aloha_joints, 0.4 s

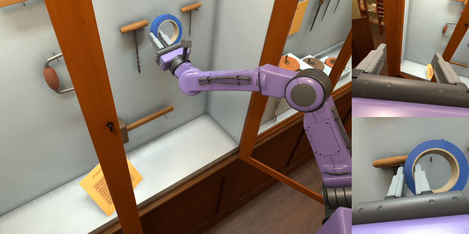R joints 152 28 -12 80 2 55 131, 661 -631 1396, 70 -67 26, -69 -72 2, 21. L joints 155 87 69 123 83 47 5, 491 261 1462, 88 -48 -7, -48 -87 -6, 94. Torso joints 830. Camera 416 207 1947, 14 -66 -74, -98 -21 0
[2.701, 1.514, 1.204, 2.146, 1.441, 0.821, 0.094, 1.00, 2.648, 0.494, -0.216, 1.392, 0.035, 0.953, 2.280, 0.23, 0.830]

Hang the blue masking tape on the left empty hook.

[2.701, 1.515, 1.205, 2.147, 1.441, 0.822, 0.094, 1.00, 2.585, 0.513, -0.187, 1.304, 0.057, 0.900, 2.276, 0.00, 0.830]
